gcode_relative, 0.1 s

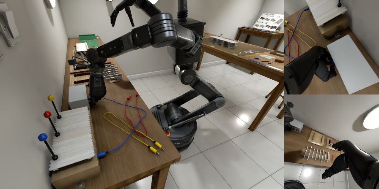R 431 70 322, 0 0 -100, 100 0 0, 96, tips 15 -12 123, 21 106 124, 4 106 125, -13 107 122, -28 104 102. L 597 404 22, 36 -31 -88, 27 -87 41, 9, tips 17 -30 106, 18 -64 107, 7 -44 68, -10 -40 60, -22 -40 54. Base. Camera 394 989 450, -8 -82 -57, -100 8 2

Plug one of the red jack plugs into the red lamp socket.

T2 G91 G1 X-1.9 Y1.5 Z4.6 A0.0 B0.0 C0.0 S8.7
T2 M100 (index) 0.9 1.6 1.3
T2 M100 (middle) 0.0 0.0 1.0
T2 M100 (ring) 0.3 0.4 1.0
